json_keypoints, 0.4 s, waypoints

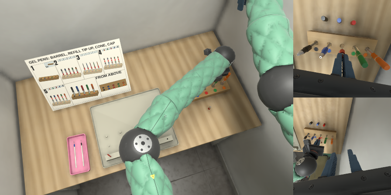R 993 -385 413, -30 -8 -95, 28 -96 -1, 30. L 844 -235 132, 0 0 -100, -19 -98 0, 4. Base. Camera 534 220 1068, 34 -14 -93, -38 -92 0
{"right": {"points": [1029.0, -375.5, 527.3, 986.4, -361.5, 413.3, 1000.2, -409.1, 413.0]}, "left": {"points": [844.8, -234.7, 251.6, 842.0, -246.8, 131.7, 846.6, -223.1, 131.6]}, "base": [0.0, 0.0, 0.000]}

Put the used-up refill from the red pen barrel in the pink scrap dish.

{"right": {"points": [1029.2, -375.8, 527.2, 986.6, -361.7, 413.2, 1000.4, -409.3, 412.9]}, "left": {"points": [845.6, -227.2, 394.7, 843.2, -237.3, 274.8, 847.0, -217.6, 274.7]}}
